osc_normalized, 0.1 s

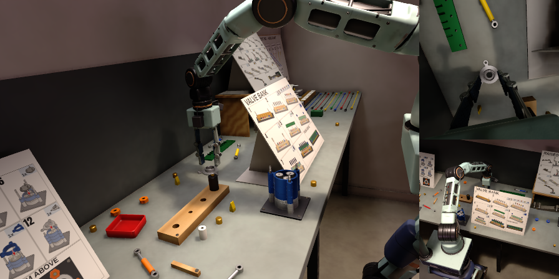R 647 -41 49, 0 0 -100, -100 -6 0, 48. Base. Camera 167 706 411, 50 -80 -31, -86 -49 -12

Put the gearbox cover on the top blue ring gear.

[0.000, 0.003, -0.032, 0.000, 0.000, 0.000, 0.30, 0.000, 0.000, 0.000]
